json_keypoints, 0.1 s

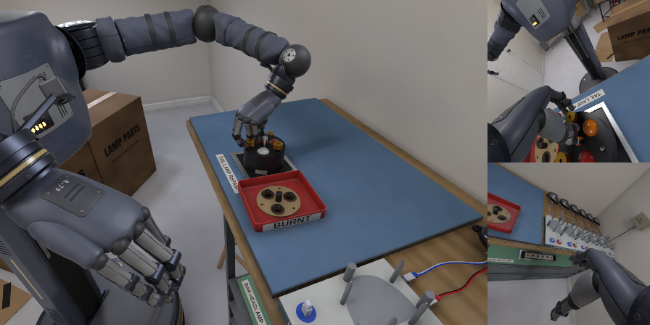R 431 -262 207, 0 0 -100, 100 0 0, 96, tips 15 -12 123, 21 106 124, 4 106 125, -13 107 122, -28 104 102. L 504 198 105, 0 1 -100, 80 60 1, 26, tips 17 -26 124, 24 -67 125, 6 -67 125, -10 -43 56, -22 -42 51. Base. Camera 595 -431 497, -14 79 -59, 98 18 1
{"right": {"points": [430.6, -261.9, 327.4, 372.5, -261.9, 207.4, 488.5, -261.9, 207.3], "thumb": [15.0, -12.0, 123.1], "index": [21.1, 105.7, 124.2], "middle": [4.0, 106.3, 125.3], "ring": [-12.5, 106.7, 121.6], "little": [-28.1, 104.4, 102.2]}, "left": {"points": [503.7, 197.5, 225.1, 522.2, 212.2, 105.3, 485.5, 184.5, 105.0], "thumb": [16.8, -26.0, 124.3], "index": [24.3, -67.2, 125.1], "middle": [5.6, -66.8, 124.6], "ring": [-10.0, -42.8, 56.2], "little": [-22.0, -41.8, 50.8]}, "base": [0.0, 0.0, 0.000]}

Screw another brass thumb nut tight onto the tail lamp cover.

{"right": {"points": [430.4, -261.9, 327.8, 372.4, -262.0, 207.8, 488.4, -261.9, 207.8]}, "left": {"points": [502.1, 198.2, 226.0, 512.8, 219.8, 106.1, 492.5, 177.1, 105.9], "thumb": [15.9, -25.6, 124.1], "index": [24.2, -68.7, 125.6], "middle": [5.6, -67.1, 124.4], "ring": [-10.0, -41.8, 60.2], "little": [-21.0, -39.8, 55.8]}, "base": [0.0, -0.1, 0.000]}
